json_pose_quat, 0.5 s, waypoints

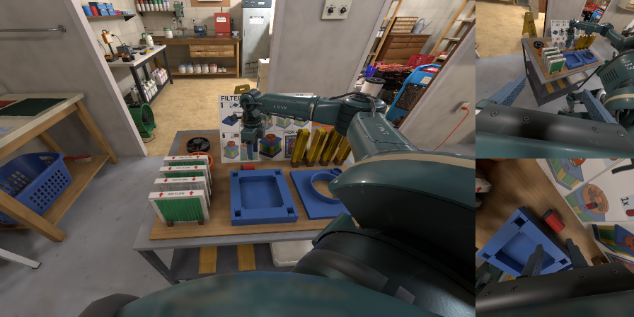R 484 -404 122, -12 -1 -99, 50 -86 -5, 44. L 298 340 464, 33 -79 -52, -92 -40 1, 110. Base. Head -36 41. Camera 97 -49 548, 61 -44 -66, -59 -81 0
{"right": {"position": [0.484, -0.404, 0.122], "rotation": [0.010, -0.963, -0.262, 0.062], "gripper": 0.044}, "left": {"position": [0.298, 0.340, 0.464], "rotation": [0.274, 0.731, -0.476, 0.406], "gripper": 0.110}, "base": [0.000, 0.000, 0.000], "head": [-0.625, 0.720]}

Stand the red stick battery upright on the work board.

{"right": {"position": [0.507, -0.385, 0.101], "rotation": [-0.079, -0.863, -0.441, 0.235]}, "head": [-0.624, 0.720]}
